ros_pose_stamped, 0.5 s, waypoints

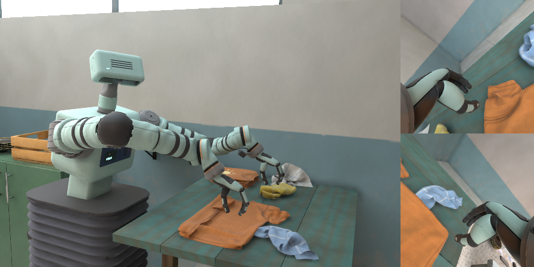R 611 -90 918, 8 0 -100, 100 0 8, 29, tips 13 18 105, 18 59 105, 3 61 105. L 649 230 927, 12 1 -99, -97 -19 -12, 28, tips 13 -19 104, 18 -60 105, 4 -59 105. Base. Camera 944 -1110 1324, -40 90 -16, 91 41 3
right_pose: {position: {x: 0.6110, y: -0.0903, z: 0.9176}, orientation: {x: 0.707, y: 0.706, z: 0.029, w: 0.027}}
right_gripper: {position: 0.0288}
right_thumb: {thumb_x: 0.0128, thumb_y: 0.0184, thumb_z: 0.1045}
right_index: {index_x: 0.0176, index_y: 0.0591, index_z: 0.1054}
right_middle: {middle_x: 0.0033, middle_y: 0.0605, middle_z: 0.1051}
left_pose: {position: {x: 0.6491, y: 0.2301, z: 0.9266}, orientation: {x: -0.770, y: 0.635, z: -0.043, w: 0.044}}
left_gripper: {position: 0.0280}
left_thumb: {thumb_x: 0.0129, thumb_y: -0.0189, thumb_z: 0.1042}
left_index: {index_x: 0.0178, index_y: -0.0602, index_z: 0.1046}
left_middle: {middle_x: 0.0038, middle_y: -0.0589, middle_z: 0.1049}
base: {forward: 0.0000, left: 0.0000, turn_left: 0.000}

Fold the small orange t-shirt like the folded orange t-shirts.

right_pose: {position: {x: 0.6265, y: -0.0903, z: 0.8989}, orientation: {x: 0.707, y: 0.707, z: 0.014, w: 0.013}}
right_gripper: {position: 0.0247}
right_thumb: {thumb_x: 0.0127, thumb_y: 0.0207, thumb_z: 0.1045}
right_index: {index_x: 0.0176, index_y: 0.0582, index_z: 0.1054}
right_middle: {middle_x: 0.0033, middle_y: 0.0583, middle_z: 0.1056}
left_pose: {position: {x: 0.6790, y: 0.2286, z: 0.9030}, orientation: {x: -0.857, y: 0.515, z: -0.018, w: 0.021}}
left_gripper: {position: 0.0202}
left_thumb: {thumb_x: 0.0129, thumb_y: -0.0257, thumb_z: 0.1030}
left_index: {index_x: 0.0178, index_y: -0.0568, index_z: 0.1046}
left_middle: {middle_x: 0.0038, middle_y: -0.0575, middle_z: 0.1049}
